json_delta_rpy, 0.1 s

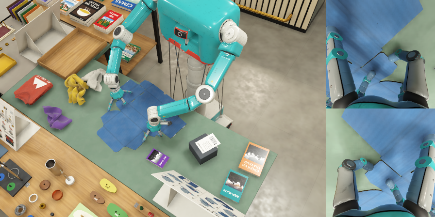R 526 -170 3, 1 11 -99, -1 99 11, 40, tips 0 -28 112, 97 0 108, 0 25 111, -96 0 108. L 522 145 3, 1 -12 -99, -2 99 -13, 41, tips 0 30 112, 96 0 109, 0 -25 111, -90 0 114. Base. Camera 994 894 1501, -34 -46 -82, -72 69 -8

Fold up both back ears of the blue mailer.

{"right": {"position": {"x": -0.1, "y": 0.1, "z": 0.5}, "rotation": {"roll": 1.4, "pitch": 0.0, "yaw": 0.3}, "grip": 0.21}, "left": {"position": {"x": -0.2, "y": -0.3, "z": 1.4}, "rotation": {"roll": -1.1, "pitch": -0.3, "yaw": -0.3}, "grip": 0.22, "ring": {"ring_x": -1.2, "ring_y": 0.0, "ring_z": -0.6}}}
